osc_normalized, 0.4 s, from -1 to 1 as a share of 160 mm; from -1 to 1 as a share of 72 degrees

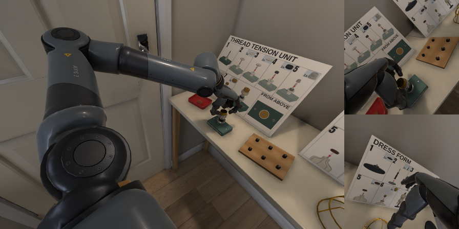R 592 -162 228, 0 0 -100, 88 -48 0, 96, tips 17 -13 122, 29 106 123, 6 107 125, -18 107 121. L 549 259 77, -3 -1 -100, -92 40 2, 21, tips 17 -20 108, 26 -72 109, 6 -44 75, -13 -40 66. Camera 105 63 471, 49 55 -67, 75 -66 0

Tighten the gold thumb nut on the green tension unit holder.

[0.000, 0.000, 0.000, 0.000, 0.000, 0.000, -1.00, 0.000, 0.000, 0.000, 0.000, 0.000, 0.000, 0.000, 0.000, 0.000, 0.000, 0.000, 0.000, -0.015, 0.009, 0.004, 0.012, 0.006, 0.573, 0.65, 0.007, -0.022, -0.006, 0.003, 0.026, -0.006, 0.000, 0.000, -0.007, 0.001, 0.000, -0.007]
